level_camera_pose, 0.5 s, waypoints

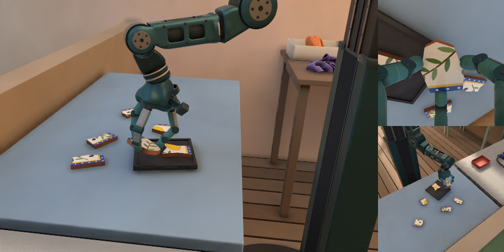R -93 379 796, -25 96 -9, -95 -26 -18, 55, tips 0 -35 152, 32 18 152, -32 18 152. Base. Camera 452, 1 39 92, 100 -3 0
R477595449475596491405474482055t500500500i500500500m500500500 B500500500

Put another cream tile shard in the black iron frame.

R477598462497600500435498424041t500509498i489493497m511494497
